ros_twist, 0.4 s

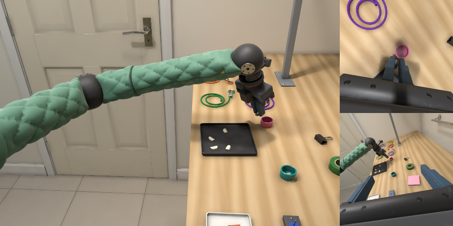R 732 -230 287, 57 77 -29, 78 -62 -11, 110. L 938 268 61, 37 1 -93, 1 -100 0, 11. Camera 264 -307 584, 43 73 -53, 85 -53 -4

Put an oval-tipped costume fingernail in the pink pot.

right_twist: {linear: {x: 0.000, y: -0.003, z: 0.000}, angular: {x: 0.00, y: 0.00, z: 0.00}}
right_gripper: {position: 0.110}
left_twist: {linear: {x: 0.064, y: -0.027, z: -0.046}, angular: {x: 0.00, y: -0.01, z: 0.00}}
left_gripper: {position: 0.009}
